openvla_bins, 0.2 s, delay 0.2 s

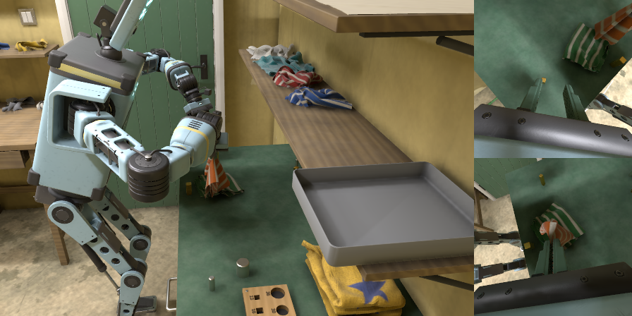R -82 -10 1326, 2 44 90, 100 -1 -2, 4. L -125 -124 1617, 40 91 1, -72 33 -61, 38. Base. Camera 1600, 0 -88 -47

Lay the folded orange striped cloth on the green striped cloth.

126 126 133 122 115 120 12 128 128 128 128 128 128 89 128 128 128
